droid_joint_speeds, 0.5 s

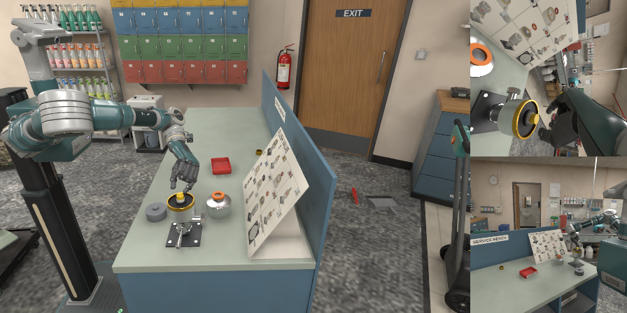R joints 119 34 -124 105 71 -104 80, 527 -235 193, -29 -54 -79, 87 -49 1, 18, tips 15 24 125, 15 70 125, 6 44 74, -10 40 66, -21 39 60. Torso joints 692. Base. Camera 701 -906 648, -1 89 -46, 100 0 -1

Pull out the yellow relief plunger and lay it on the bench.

[-0.10, -0.02, -0.02, -0.01, -0.06, 0.03, 0.07, 0.81, 0.000, 0.000, 0.000, 0.000, 0.000, 0.000, 0.000, 0.000, 0.000, 0.000, 0.000, 0.000, 0.000, 0.000, 0.000, 0.000, 0.000, 0.000, 0.000]
